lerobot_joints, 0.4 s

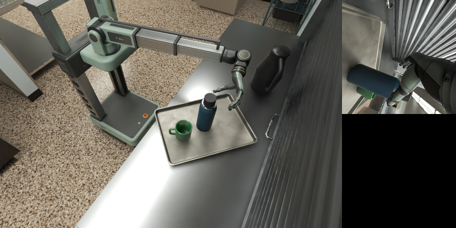R joints -8 92 218 218 -75 -90 9, 879 -97 175, -47 -82 -32, 87 -50 0, 96, tips 15 -12 123, 21 106 124, 4 106 125, -12 107 122. Torso joints 624. Camera 973 -710 886, -30 48 -82, 86 52 -1
{"j1.pos": -8.3, "j2.pos": 92.5, "j3.pos": 217.9, "j4.pos": 217.9, "j5.pos": -75.1, "j6.pos": -90.3, "j7.pos": 9.3, "grip.pos": 100, "thumb_x.pos": 14.9, "thumb_y.pos": -12.1, "thumb_z.pos": 122.9, "index_x.pos": 20.8, "index_y.pos": 105.9, "index_z.pos": 124.1, "middle_x.pos": 3.8, "middle_y.pos": 106.3, "middle_z.pos": 125.4, "ring_x.pos": -12.2, "ring_y.pos": 107.2, "ring_z.pos": 121.7, "t1.pos": 624.1}

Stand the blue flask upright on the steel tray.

{"j1.pos": -10.2, "j2.pos": 94.2, "j3.pos": 230.1, "j4.pos": 230.1, "j5.pos": -75.4, "j6.pos": -92.7, "j7.pos": 8.0, "grip.pos": 100, "thumb_x.pos": 15.0, "thumb_y.pos": -12.2, "thumb_z.pos": 122.9, "index_x.pos": 20.7, "index_y.pos": 105.3, "index_z.pos": 124.1, "middle_x.pos": 3.9, "middle_y.pos": 105.9, "middle_z.pos": 125.3, "ring_x.pos": -12.2, "ring_y.pos": 106.5, "ring_z.pos": 121.7, "t1.pos": 624.0}
